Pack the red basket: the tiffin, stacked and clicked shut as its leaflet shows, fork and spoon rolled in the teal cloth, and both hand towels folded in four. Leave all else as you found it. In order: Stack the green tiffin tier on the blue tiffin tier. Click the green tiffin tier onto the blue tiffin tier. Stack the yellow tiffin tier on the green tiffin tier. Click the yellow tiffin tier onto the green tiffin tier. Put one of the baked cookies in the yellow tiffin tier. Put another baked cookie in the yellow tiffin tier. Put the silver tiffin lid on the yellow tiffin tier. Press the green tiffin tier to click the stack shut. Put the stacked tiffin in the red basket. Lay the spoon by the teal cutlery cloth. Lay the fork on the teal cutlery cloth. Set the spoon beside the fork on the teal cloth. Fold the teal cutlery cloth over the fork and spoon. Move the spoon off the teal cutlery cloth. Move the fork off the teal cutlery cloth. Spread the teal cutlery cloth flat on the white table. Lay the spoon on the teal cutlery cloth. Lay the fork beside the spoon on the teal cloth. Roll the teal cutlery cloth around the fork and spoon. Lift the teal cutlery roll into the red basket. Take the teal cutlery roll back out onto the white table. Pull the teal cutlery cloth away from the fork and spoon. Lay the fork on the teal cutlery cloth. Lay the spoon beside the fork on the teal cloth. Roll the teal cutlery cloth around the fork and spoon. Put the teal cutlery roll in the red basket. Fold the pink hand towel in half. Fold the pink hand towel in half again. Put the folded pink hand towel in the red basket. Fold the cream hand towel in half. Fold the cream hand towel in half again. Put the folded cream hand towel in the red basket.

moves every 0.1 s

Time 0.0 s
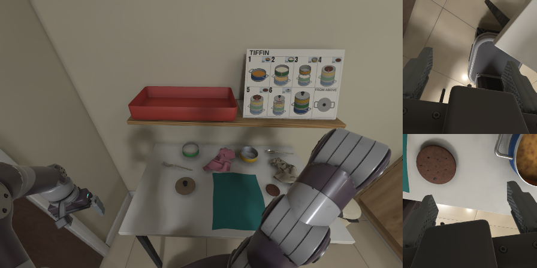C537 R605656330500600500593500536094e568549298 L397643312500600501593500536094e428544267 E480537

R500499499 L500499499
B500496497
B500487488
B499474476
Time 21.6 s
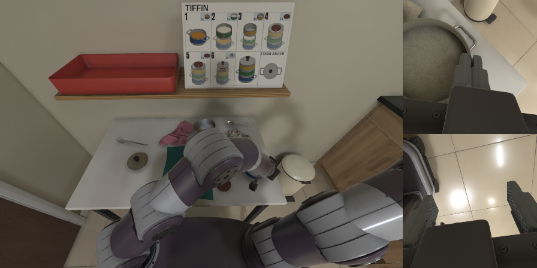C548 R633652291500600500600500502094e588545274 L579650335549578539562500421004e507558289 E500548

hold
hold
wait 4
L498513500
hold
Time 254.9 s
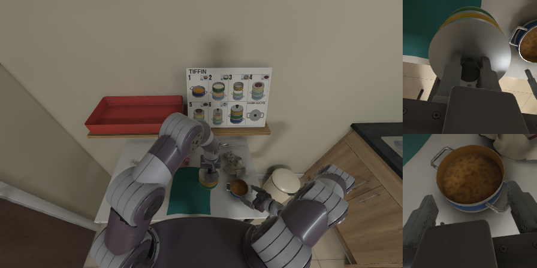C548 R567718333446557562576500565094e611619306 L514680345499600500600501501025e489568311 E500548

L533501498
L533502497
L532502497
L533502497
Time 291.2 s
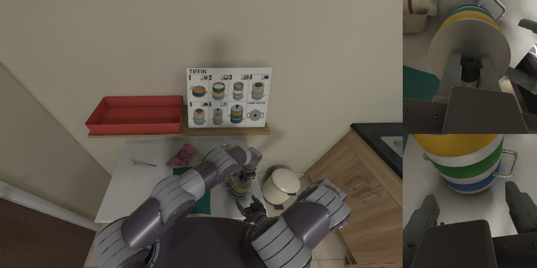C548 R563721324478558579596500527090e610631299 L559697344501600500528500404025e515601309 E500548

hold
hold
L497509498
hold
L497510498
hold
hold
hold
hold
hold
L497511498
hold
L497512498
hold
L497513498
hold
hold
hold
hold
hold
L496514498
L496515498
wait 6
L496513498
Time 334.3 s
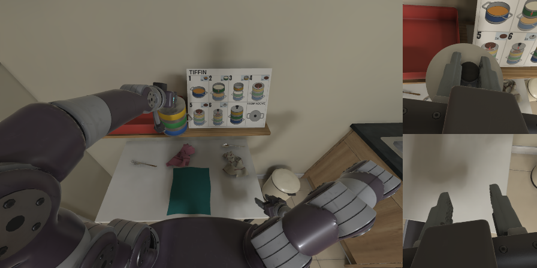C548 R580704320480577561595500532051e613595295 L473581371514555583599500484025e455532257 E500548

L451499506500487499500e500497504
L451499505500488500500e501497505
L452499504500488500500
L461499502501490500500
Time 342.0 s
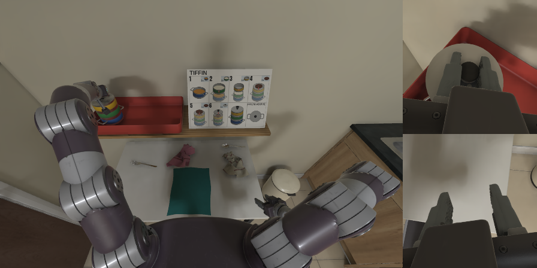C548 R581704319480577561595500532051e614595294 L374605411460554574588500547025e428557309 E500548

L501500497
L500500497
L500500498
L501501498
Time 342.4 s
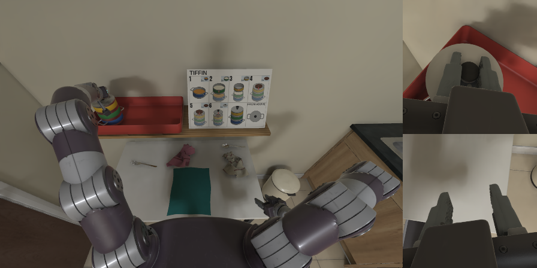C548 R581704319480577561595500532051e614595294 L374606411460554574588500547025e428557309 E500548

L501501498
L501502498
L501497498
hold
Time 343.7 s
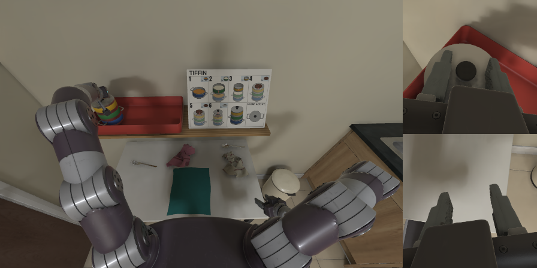C548 R581704320480577561595500532051e614595295 L374606412460554574588500547047e428557310 E500548

hold
hold
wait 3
L499499499
L498500499
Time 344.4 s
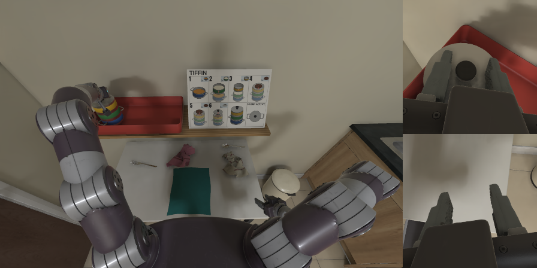C548 R581704320480577561595500532051e614595295 L374606412460554574588500547047e428557310 E500548

hold
hold
L500499498
R500499499500500500497
R499499503501499498500 L504497492
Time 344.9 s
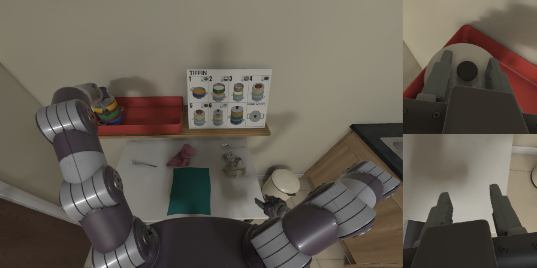C548 R581704320480577561595500532051e614595295 L374606412460554574588501547047e428557310 E500548

R497498508502497496497 L508494484
R495497514503495493500 L513491474500501499500
R494498519504494490500 L516491467499501498497
R492499521505492488500 L518490464497500498500
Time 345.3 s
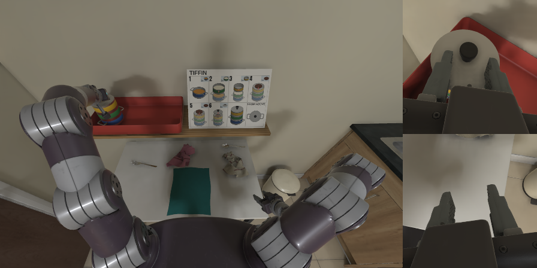C548 R579704324482576562593492537045e609595302 L378604404461554574588500547045e432550302 E500548

R491501520504491488496 L518492464494500497500
R491503519504490487500 L517492465493500496500
R491504518504490487500 L516493466493500496497
R491504516503490487500 L515496469492502497500
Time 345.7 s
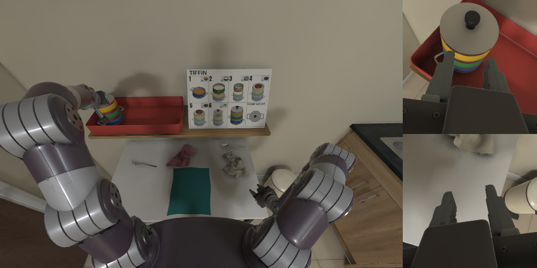C548 R576705333487575565584473548041e599597313 L385601390463561570588499547041e438542291 E500548

R493504514503491488500 L513498472492503498500
R494503513503492490500 L510500475492507501500
R494503512502494492497 L509502476491511504500
R494503511501495493500 L508505477491514505500
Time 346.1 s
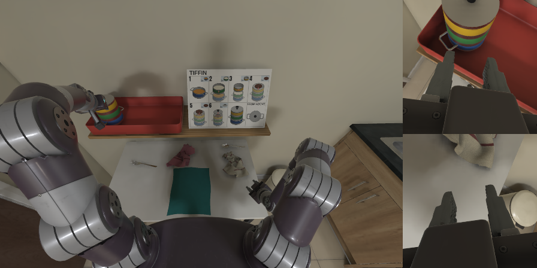C548 R572707340491574567571458557038e591599319 L391601378469569565592506538041e441538284 E500548

R494503510501495494500 L508506478491515505497
R494503510502495494500 L507507479491514505500
R495503509502495493500 L507507480491514505500
R496503509501495493500 L507509481492514505500
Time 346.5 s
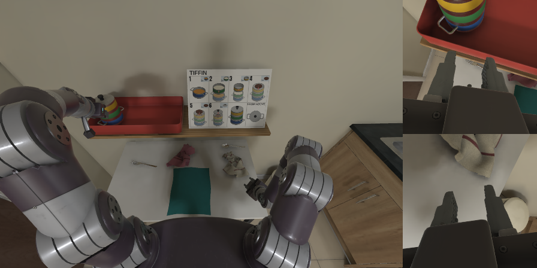C548 R570709345493573568562450561038e585601323 L395604370477575562597517517038e442537279 E500548

R496503509501495494500 L506509482492514505500
R495503508501495494500 L505509483492514506500
R496503507502495493497 L505509485491514506500
R497502507502495493500 L504509487491514505500
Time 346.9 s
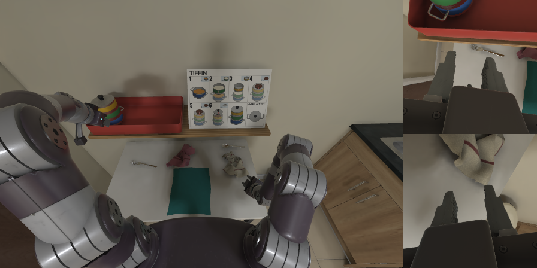C548 R568710348495573568552444564035e580602326 L397608363482580557596526494038e443536277 E500548

R497502507501496493500 L503508488492514505500
R497502507501496494500 L502507490493515505500
R497501506501496495500 L502507492494515506500
R498501505501496496500 L503506494496515506500
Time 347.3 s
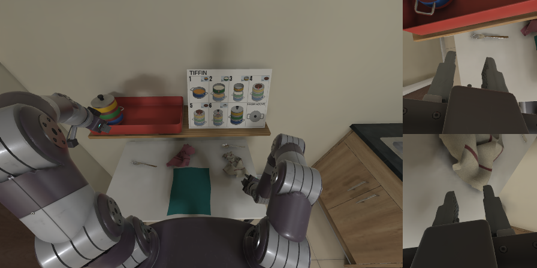C548 R567711352497572569543438566035e576603328 L398612360487585552590531471038e442537278 E500548

R498501505500497496500 L504506494497516505500
R498502505500497496500 L503505494498516505500
R497501505500497495500 L502506494498516505500
R497502505500497495500 L502506494497516505500
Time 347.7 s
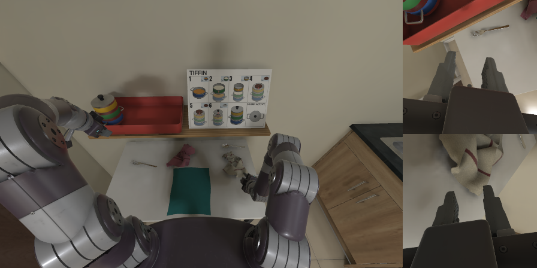C548 R566712354498572569536436568035e572604329 L399614358492586551578537450038e441537278 E500548

R498501506501496496500 L502506495497516505497
R498501505501496496500 L502506495498516505500
R499501504500497496500 L503505495498516505500
R498501504500497496500 L502505495497516505500
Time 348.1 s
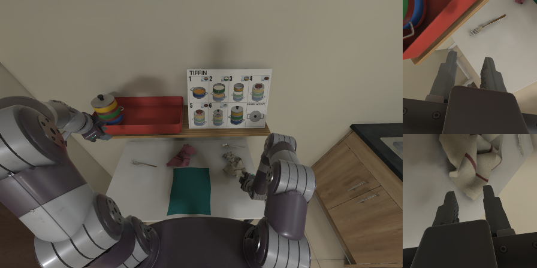C548 R565713356499572570529433569035e570605330 L400617356497587549564539434035e440538278 E500548

R498501505500497496500 L502505495497516505500
R498501505500497496500 L502506495498516505500
R499501504500497496500 L502506495498516505500
R499501503501497496500 L502506496497516505500
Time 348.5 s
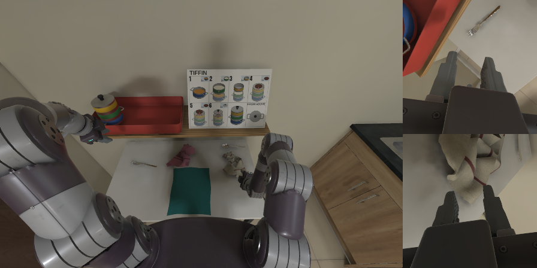C548 R564714359500572570521432570035e568605331 L401620355502589545541541418035e438539280 E500548

R499501503501496496497 L502505496497516505500
R499500503500496496500 L502505496498516505500
R499500504500497495500 L501505496498516505500
R499500503501497495500 L501505497498516506500
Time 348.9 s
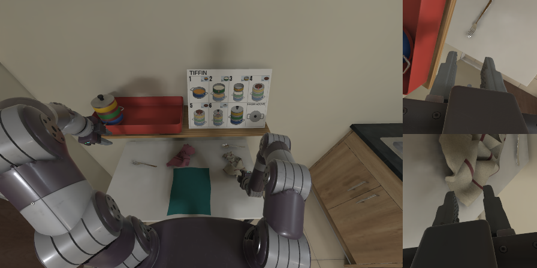C548 R563715361501571570513431571035e566606331 L402622353505591541517540410035e437540281 E500548

R499500502501497496500 L501506497497516506500
R500500502500497496500 L501506497497516505500
R500500502500497496500 L501505497498516505500
R500500501500497497500 L501504497498514504500
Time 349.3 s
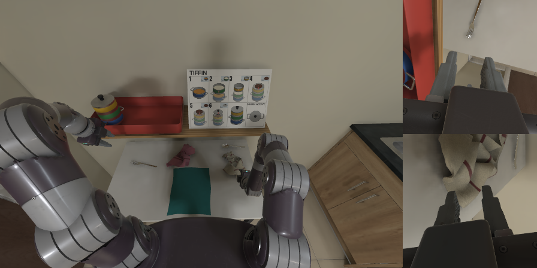C548 R563715362502571570506430571032e565606332 L402625353507593536495537407035e436541283 E500548

R500499500500498498500 L501503498498510503500
R500499500500499498500 L500501498499506502500
hold
hold
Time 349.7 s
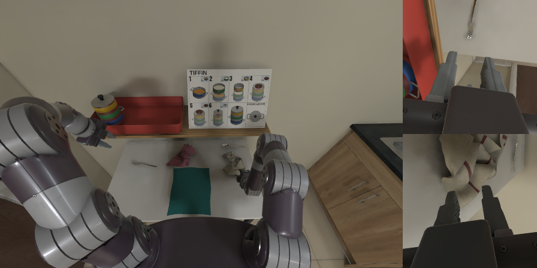C548 R563715362503571570502430571032e564606332 L402626352507594534481534408035e435542284 E500548

R501499499
hold
hold
L501499499
R502499499
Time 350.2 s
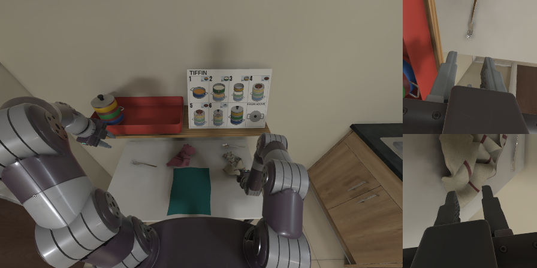C548 R563715362503571570502430571032e564606332 L402626352507594534482534408035e435542284 E500548

L501499499
hold
R500500499
hold
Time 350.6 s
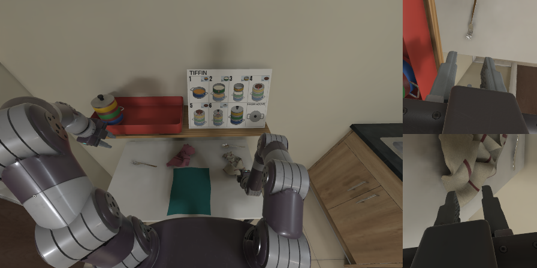C548 R564715362503571570502430571032e565606332 L402626352507594534482534408035e435542284 E500548

R500499499
L501501499
L501502499
Re501501501 L500504499e500504501
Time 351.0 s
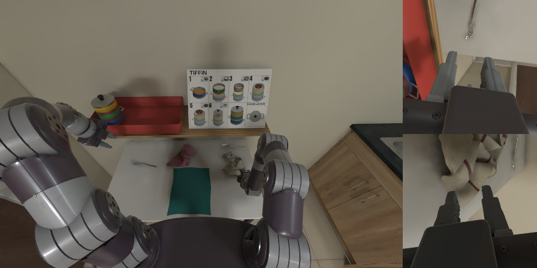C548 R564715362503571570502430571032e565606332 L402627353507594534482534408035e435542284 E500548

Re501500501 L500506499e500507500
R500499499e500500500 L500508499e500510500
Re500499499 L501508499e500510500
Re500500498 L501510499e500512500
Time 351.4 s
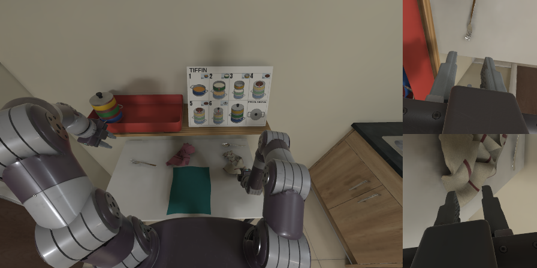C548 R564711362503571570502430571032e565602332 L402627353507594534482534408035e435541284 E500548

Re500500498 L500512499e500513500
Re500500498 L500513499e500515500
Re500499497 L500515498e500516500
Re500499496 L501517498e500517500
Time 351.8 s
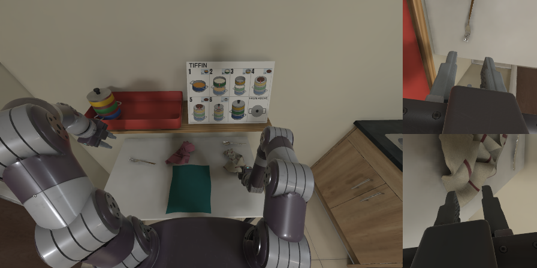C548 R564706362503571570502430571032e565597331 L402627353507594534482534408035e435542284 E500548

R500498500e500499496 L500518499e500517501
Re499499496 L500518499e499516502
Re499499496 L500516499e499514501
Re500500496 L501513499e500513500
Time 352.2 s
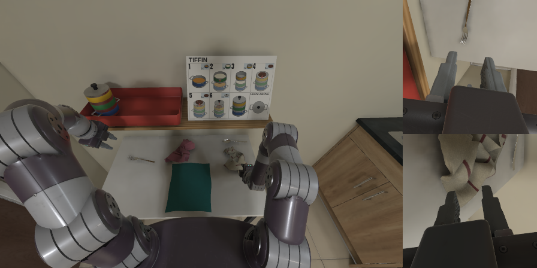C548 R564699362503571570502430571032e564589329 L402629353507594534482534408035e435542285 E500548

Re500500496 L501512499e501513500
Re500500496 L500512499e500513500
Re499500495 L500511499e500513500
Re499501495 L500511499e500513500
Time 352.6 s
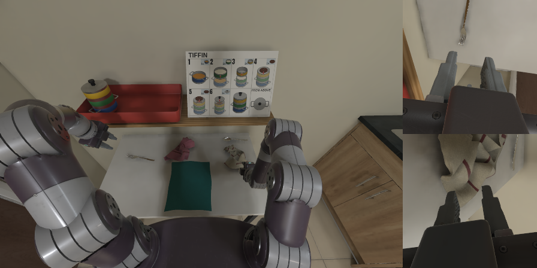C548 R564693362503571570502430571032e564584327 L402629353507594534482534408035e435542285 E500548

Re499501495 L500511499e500512500
Re500501496 L500511499e500511500
Re500500496 L500509499e500510500
Re500501496 L501508499e501510500
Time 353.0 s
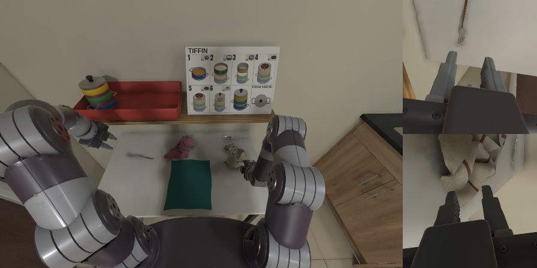C548 R564689362503571570502430571032e563579325 L402629353507594534482534408035e435543285 E500548

Re499501495 L501510499e500510500
Re499501495 L501509499e500510500
Re499501495 L500509499e500510500
Re499501495 L500509499e500510500
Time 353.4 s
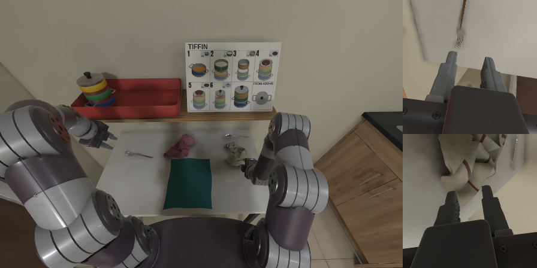C548 R564685362503571570502429571032e563575323 L402629353507594534482534408035e435543285 E500548

Re499501495 L500510498e500510500
Re499501495 L500508499e500509500
Re500501495 L500508499e500508500
Re500501496 L501507499e500508500
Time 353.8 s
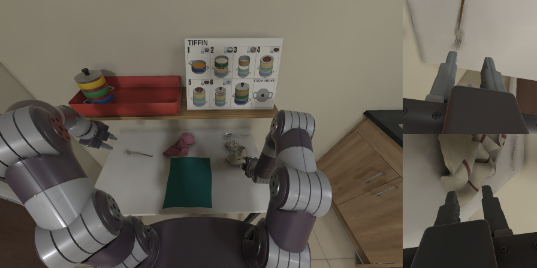C548 R564681362503571570502429571032e563572321 L402629353507594534482534408035e435543285 E500548

Re500501496 L501507499e501508500
Re499501495 L500507499e500508500
Re499501495 L500507499e500508500
Re499501496 L500506499e500507500
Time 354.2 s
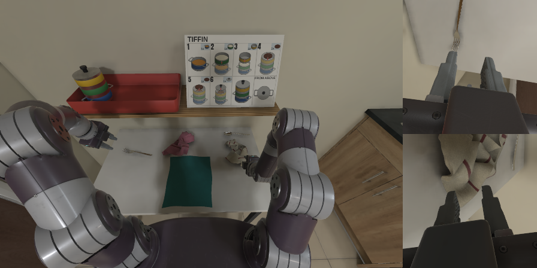C548 R564678362503571570502430571032e562568319 L402629353507594534482534408035e435543285 E500548

Re500501496 L501505499e501506500
Re500501496 L501505499e500506500
Re500501496 L500506499e500506500
Re500501496 L500505499e500506500
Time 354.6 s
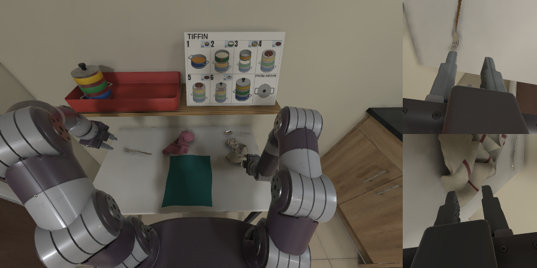C548 R564676362503571570502430571032e562566318 L402630353507594534482534408035e435544285 E500548

Re500501496 L500505499e500506500
Re499502496 L500504499e500506500
Re499501496 L500505499e500506500
Re500501496 L500506499e500506500
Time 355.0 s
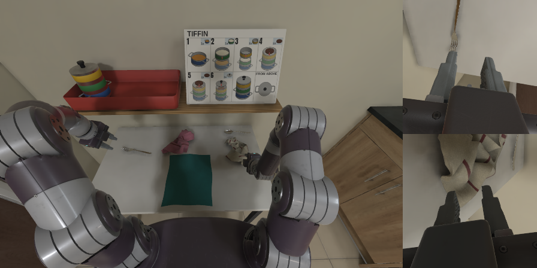C548 R564673362503571570502429571032e561563316 L402629353507594534482534408035e435544285 E500548

Re500502497 L501505499e500506500
Re500502497 L501504499e501505500
Re500501497 L500503499e500504500
Re500501497 L500503499e500504500
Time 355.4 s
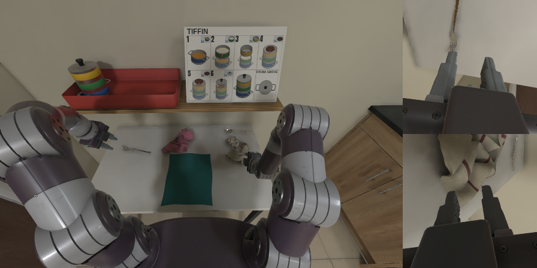C548 R564671362503571571502429571032e561561314 L402630353507594534482534408035e435544285 E500548

Re500502497 L500504499e500504500
Re500502497 L501504499e500504500
Re500501497 L501502499e501504500
Re500501497 L500503499e500504500
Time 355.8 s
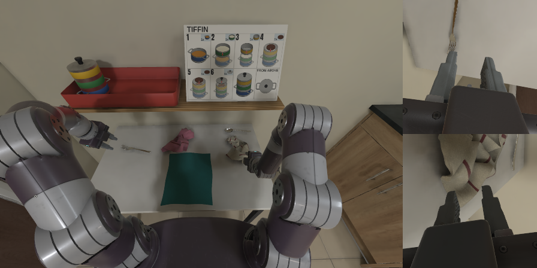C548 R564669362503571570502430571032e561560313 L402629353507594534482534408035e435543285 E500548

Re500502497 L500503499e500504500
Re500502497 L500503499e500504500
R501500499e500502497 L500503499e501504500
Re500502497 L500504499e500504500
